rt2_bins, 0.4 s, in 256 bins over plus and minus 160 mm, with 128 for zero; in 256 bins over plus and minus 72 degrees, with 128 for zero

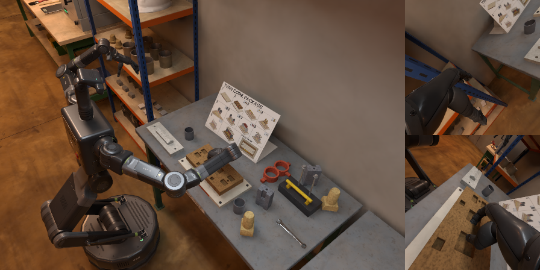R 484 -407 929, -3 4 -100, -1 100 4, 27, tips 12 26 124, 17 68 125, 7 69 125, -10 43 56, -22 42 51. L 398 387 1098, 0 0 -100, -95 31 0, 96, tips 15 12 123, 21 -106 124, 4 -106 125, -13 -107 122, -28 -104 102. Base. Camera -173 -1274 2185, 41 60 -69, 83 -56 0

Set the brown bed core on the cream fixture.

0 129 128 120 128 128 128 223 128 128 128 128 128 128 128 128 128 128 128 128 128 128 128 128 128 128 128 128 128 0 128 128 128 128 128 128 128 128 128 128 128 128 128 128 128 128 128 128
